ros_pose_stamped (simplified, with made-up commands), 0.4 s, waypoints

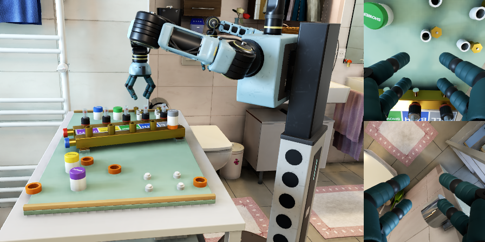R 473 -309 188, 0 0 -100, -1 100 0, 34, tips 18 -25 131, 19 25 131, -19 25 131, -19 -24 131. L 503 187 124, -1 0 -100, -52 -85 0, 34, tips 19 25 131, 19 -25 131, -19 -25 131, -19 25 131. Base. Camera -353 1134 432, 54 -79 -31, -82 -57 4
right_pose: {position: {x: 0.4731, y: -0.3094, z: 0.1878}, orientation: {x: -0.005, y: 1.000, z: 0.000, w: 0.002}}
right_gripper: {position: 0.0338}
right_thumb: {thumb_x: 0.0183, thumb_y: -0.0247, thumb_z: 0.1307}
right_index: {index_x: 0.0186, index_y: 0.0252, index_z: 0.1312}
right_middle: {middle_x: -0.0186, middle_y: 0.0246, middle_z: 0.1309}
right_ring: {ring_x: -0.0186, ring_y: -0.0245, ring_z: 0.1309}
left_pose: {position: {x: 0.5025, y: 0.1869, z: 0.1236}, orientation: {x: -0.963, y: 0.270, z: 0.006, w: 0.001}}
left_gripper: {position: 0.0338}
left_thumb: {thumb_x: 0.0188, thumb_y: 0.0250, thumb_z: 0.1311}
left_index: {index_x: 0.0186, index_y: -0.0250, index_z: 0.1308}
left_middle: {middle_x: -0.0186, middle_y: -0.0247, middle_z: 0.1311}
left_ring: {ring_x: -0.0186, ring_y: 0.0247, ring_z: 0.1310}
base: {forward: 0.0000, left: 0.0000, turn_left: 0.000}

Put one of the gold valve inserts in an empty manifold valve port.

right_pose: {position: {x: 0.4733, y: -0.3097, z: 0.1874}, orientation: {x: -0.005, y: 1.000, z: 0.001, w: 0.001}}
right_gripper: {position: 0.0342}
right_thumb: {thumb_x: 0.0184, thumb_y: -0.0250, thumb_z: 0.1307}
right_index: {index_x: 0.0186, index_y: 0.0249, index_z: 0.1311}
right_middle: {middle_x: -0.0186, middle_y: 0.0245, middle_z: 0.1310}
right_ring: {ring_x: -0.0186, ring_y: -0.0243, ring_z: 0.1310}
left_pose: {position: {x: 0.5705, y: 0.1261, z: 0.0836}, orientation: {x: -0.984, y: 0.176, z: -0.001, w: 0.002}}
left_gripper: {position: 0.0339}
left_index: {index_x: 0.0186, index_y: -0.0253, index_z: 0.1308}
left_middle: {middle_x: -0.0186, middle_y: -0.0241, middle_z: 0.1305}
left_ring: {ring_x: -0.0186, ring_y: 0.0241, ring_z: 0.1312}
